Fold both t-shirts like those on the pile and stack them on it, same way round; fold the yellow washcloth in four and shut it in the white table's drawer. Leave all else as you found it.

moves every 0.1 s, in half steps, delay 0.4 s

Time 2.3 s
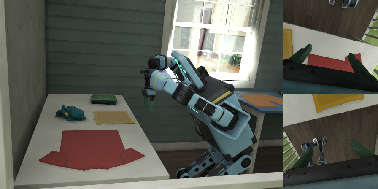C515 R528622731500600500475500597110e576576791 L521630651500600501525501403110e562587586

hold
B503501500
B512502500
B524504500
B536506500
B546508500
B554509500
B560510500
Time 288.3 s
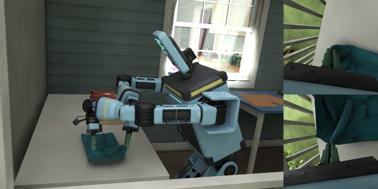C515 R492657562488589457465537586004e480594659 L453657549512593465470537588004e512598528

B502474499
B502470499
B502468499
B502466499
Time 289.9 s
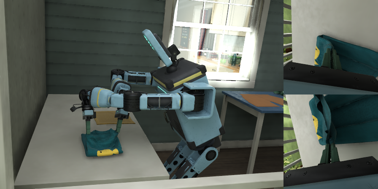C515 R476657610487589457466537587004e465594706 L437657597512593464471537588004e497598575

B501492500
hold
hold
hold
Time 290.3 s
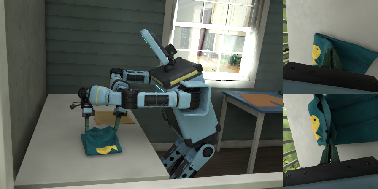C515 R473657619487589457467537587004e462594716 L434657606512593464471538588004e493598585

hold
hold
hold
hold
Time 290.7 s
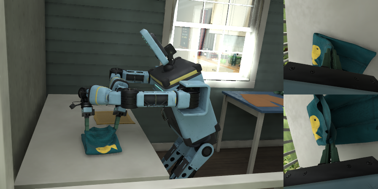C515 R473657620487589457467537587004e461594718 L433657607512593464471537588004e493598586

R502500498 L502500498
R502500496 L502500496 B500499500
R504500494 L502500494 B501497500
R504500494 L504500494 B502495500
R506500492 L506500492 B502494501
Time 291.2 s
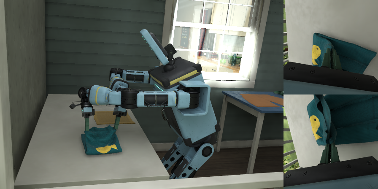C515 R473657620487589457467537587004e461594718 L433657607512593464471537588004e493598586

R505500488 L507500488 B502493501
R509500483 L509500483 B502492500
R511500483 L511500483 B503491500
R511500483 L511500483 B503489501
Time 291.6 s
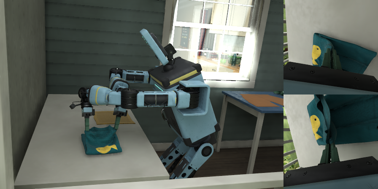C515 R473657620487589457467537587004e461594717 L433657607512593465471537588004e492598586

R511500479 L511500479 B503488501
R513500479 L513500479 B504487501
R515500477 L515498477 B504487501
R515500475 L515500475 B504486501
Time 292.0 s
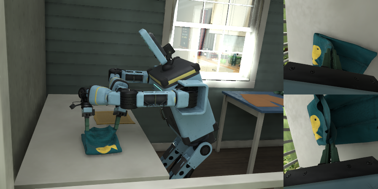C515 R473657620487589457466537587004e459594717 L433657607512593465471537588004e492598584

R515500475 L514500473 B504485500
R516500473e506494472 L516500473 B505485501
R516500473 L517500475 B505484501
R516500471 L516500471 B505484501
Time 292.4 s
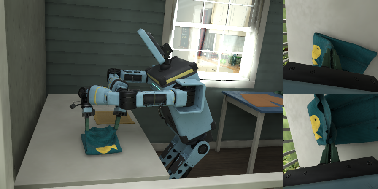C515 R473657620487589457466537587004e457595716 L434657607512593465471537588004e491598583

R516500473500502500500 L516500473 B505484501
R516498473 L516500473500502500500 B505484501
R516500471 L516500471 B504484501
R516500473 L516500473 B504484501
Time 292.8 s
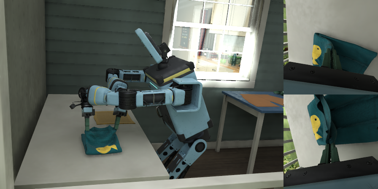C515 R473657619487589457466537586004e455595715 L433657607512593465471537588004e490598581

R516500473 L517500475e516492473 B504484501
R516500473 L515500475 B505485501
R515500475 L515500475 B505486501
R513500475 L515500475 B504487500
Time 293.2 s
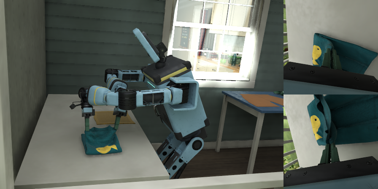C515 R473657619487589457466537587004e453596714 L433657606512593465471537588004e490598581

R513500477 L513500477 B503487500
R515498479e511496477 L513498481 B503488501
R513498481e509494481 L511500483 B503489501
R511500483 L511500481 B503490501
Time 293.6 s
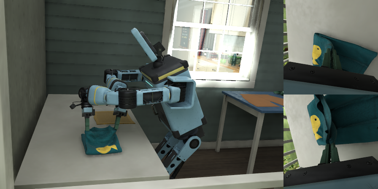C515 R473657619487589457466537587004e452596714 L434657606512593465471537588004e490597581

R507500484 L509500483 B503491500
R507500486 L507500488 B503492500
R507500490 L505500490 B502494500
R504500492 L506500492 B501495501
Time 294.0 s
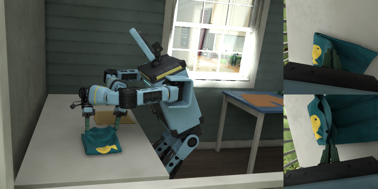C515 R474657619487589457466537587004e452596714 L434657607512593465471537588004e490597581

R504500494 L506500494 B501497501
B501498500
R502500498
hold
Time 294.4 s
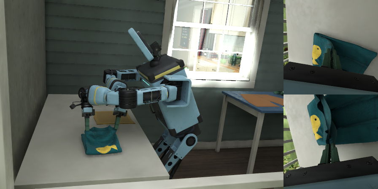C515 R473657620487589457466537586004e451596714 L433657606512593465471537588004e490597582

hold
hold
hold
hold
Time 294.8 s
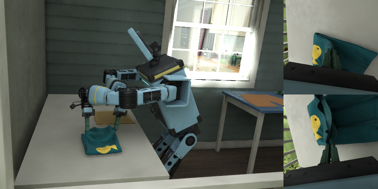C515 R473657619487589457466537586004e451597714 L433657606512593465471537588004e490597582

R497506510492498496500 L497504512492500498500
R493510522486498495500 L493510524484500499500e472494536
R490512529484498493500 L490514533480500497500e467486546
R490512527482498493500 L488510531480500497500e469488548
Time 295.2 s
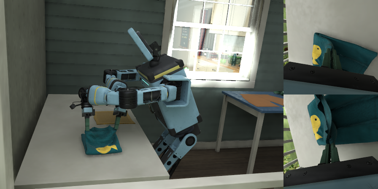C515 R473657619487589457466537586004e451597714 L434657606512593465471537588004e490597582

R492514527482496495500 L490512529482502497500e469492550
R491512525482498495500 L490512527482502497500e471490552
R491514525484498495500 L492514527482500497500e469498556
R491514525484498495500 L490514527482500497500e473498558
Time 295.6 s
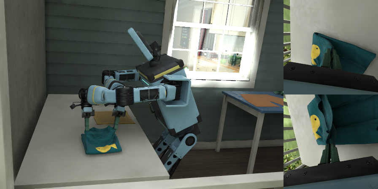C515 R472659624491585448466547582004e447600721 L432659612513588454471548583004e486596588

R491516523482498495500 L492516527482502497500e475496560
R493518520482498493500 L491516525482502499500e477504557
R493520520484498493500 L493518522480500499500
R493520518482498495500 L493520522480500497500
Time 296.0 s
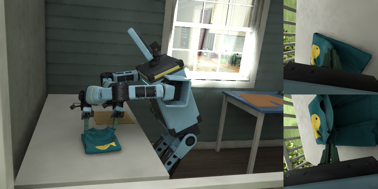C515 R470662629496578437466558574004e443606733 L430662617515581443473559576004e479594599

R493520518482498495500 L491520523482502497500
R493520518482498495500 L493520520482502499500
R493520518482498495500 L493520520480502499500
R493520516484498495500 L493520520482500497500
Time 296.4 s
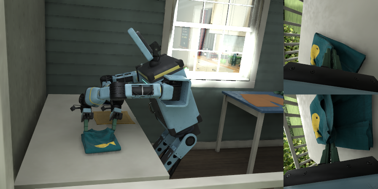C515 R469666634500569427468569565004e442614744 L428666622515571431474570567004e475596612

R495512510490498497500 L495512514490500499500
hold
hold
hold
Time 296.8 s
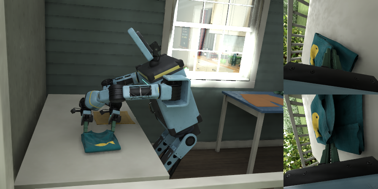C515 R467670637504558419470578555004e444624754 L427670627516561422476579557004e472602624

hold
hold
hold
hold
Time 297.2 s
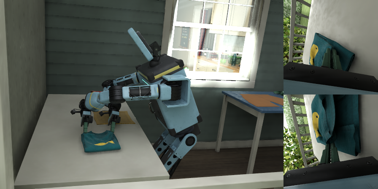C515 R467671638505556417470580552004e445626758 L426671628516558420476580554004e472605628

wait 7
R500502508 L494502504
R499504514 L491504511
R499506516 L489506515
R499506516500500500505 L489506513498500500504
R499504512 L492504508
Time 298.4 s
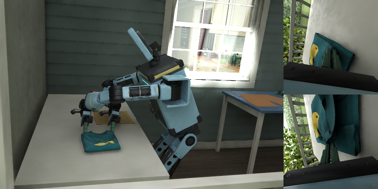C515 R467671638505556417470580552004e445626757 L426671628516559420476580554004e472605628

R500500506500500500506 L496500504500500500507
L498498502
R498500502 L498498502
R495498512508500502500e490476501 L497498512508500502500
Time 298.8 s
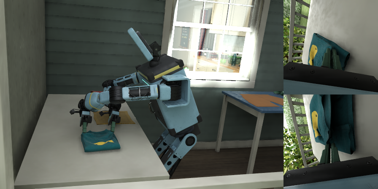C515 R467672641505556417470580552008e445627761 L424672630516558420476581554007e472607633

R491496523514502503500e484458499 L493498522516500503500
R490496527518502505500e484454499 L491496525518500503500
R492498529518502505503 L491496525518500503503
R492496529518500505500 L489496525518500503500
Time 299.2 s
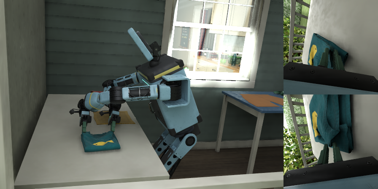C515 R467672642505556417470580552014e446627762 L424672631516558420476581554014e472608634

R492494527518500503506 L491496525520500505506
R491488521520502505500 L495490520522500503500
R493484516524502507506 L499484514524498503506
R495480512526502506500e490438469 L501480512524498503500
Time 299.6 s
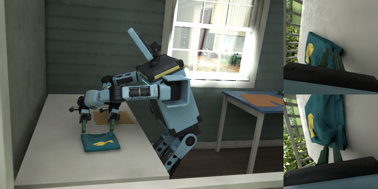C515 R465671648502566424469572562017e443618762 L422671636515568428475573564017e472605633

R493480512524502505506e492438470 L501478510524498503506
R493480512524502505500 L501480512526500503500e504474460
R495482512524502507511 L503482512526500503510
R496478500527502508500 L506478502528498504500
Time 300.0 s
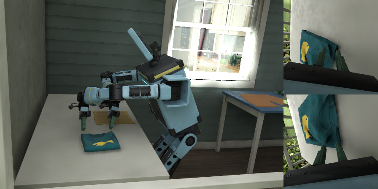C515 R463669653498576435467561572029e440609760 L421669641513579440473561574029e472602628

R497478490529504508510 L511478489530498504510
R499478484531504508500 L513478483532498504500
R499478484530502506510 L515480485532498504511
R499478484530502506500 L515478487530500504500
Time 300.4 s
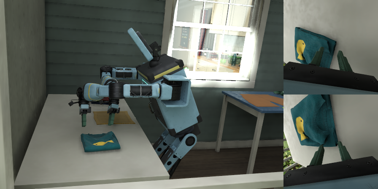C515 R461665656494587450466545583046e439597753 L421664643512589456471546584045e473597620

R499478486527504508500 L513478487528500502500
R502486492516502505500 L510486491518500501500
R502494498506500502500
hold
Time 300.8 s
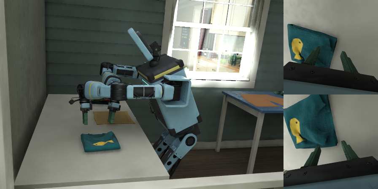C515 R461660653488595471466524591066e441588739 L424660641510597478469524592066e477595604

R498500500 L498500502500498500500
hold
hold
R502520494500500500503e503502490 L502522496500500500503
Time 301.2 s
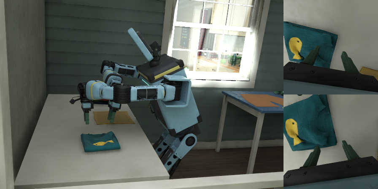C515 R461657651484597484467510594066e444584730 L426657639508599492469511594066e481595595

R501538490500500500505 L506540492500500500505
R501548488 L507550488
R503546488500500500503 L505548488500500500503
R501546488 L505548488e504516496
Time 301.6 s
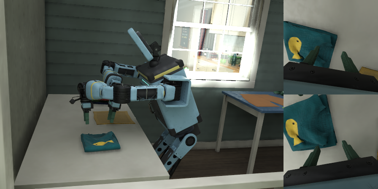C515 R461657651484597484467510594066e444584730 L426657639508599492468510594066e481595595

R501544488 L505544490
R502536492 L504536494
R502530498 L502530498
R500524500 L500524500
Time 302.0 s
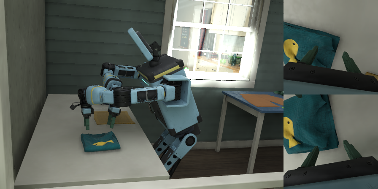C515 R461666648484597484467510594074e445588727 L427666637508599492468510594074e482600594

R500524502 L498522500
R500522500 L498522500
R500522500500500500491 L500522500500502500490
R502514496 L502514498
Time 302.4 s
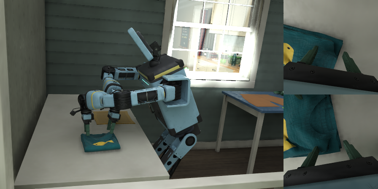C515 R461674647484597484467510594074e446594724 L428674635508599492468510594074e483603593

R502504494500500500485 L504504494500500500486
R504502492 L503502490
R502502492500500500490 L504502492500500500490
R502500494 L502502492
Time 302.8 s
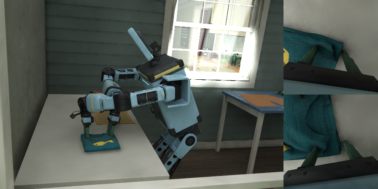C515 R461679647484597484467510594070e446597724 L427679635508599492469511594069e483606594

R502500496500500500495 L502502494500500500495
R502500496e504494492 L502502494
R500502496502500500492 L502502494502500500492
R500500494 L502502494
